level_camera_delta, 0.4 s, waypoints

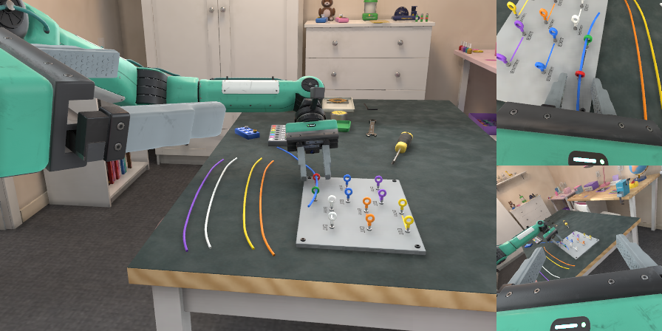R -71 58 321, 67 13 73, 70 21 -68, 110. L 133 350 915, 0 62 -78, -99 8 7, 38. Camera 1121, -1 34 94, 100 2 0

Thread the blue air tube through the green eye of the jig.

R500500500500500500500 L501490503500500500501
